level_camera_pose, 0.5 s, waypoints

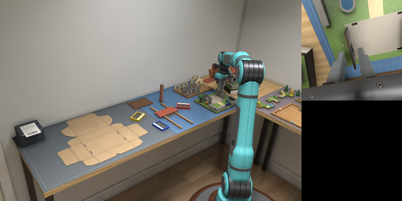R 509 868 1825, 0 100 0, -80 0 -60, 24. Base. Camera 942, 1 47 88, 100 -3 0
R627717706500600500420500440024 B500500500

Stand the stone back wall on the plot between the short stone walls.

R607705712500600500401500490024
